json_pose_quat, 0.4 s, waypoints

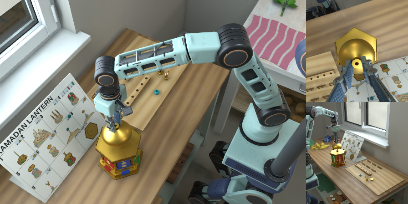R 480 299 276, 0 0 -100, 1 100 0, 23. Base. Camera 70 757 1242, 29 -51 -81, -87 -50 1
{"arm": {"position": [0.480, 0.299, 0.276], "rotation": [0.000, -0.007, -1.000, -0.001], "gripper": 0.023}, "base": [0.000, 0.000, 0.000]}

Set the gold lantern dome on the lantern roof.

{"arm": {"position": [0.480, 0.299, 0.255], "gripper": 0.000}}
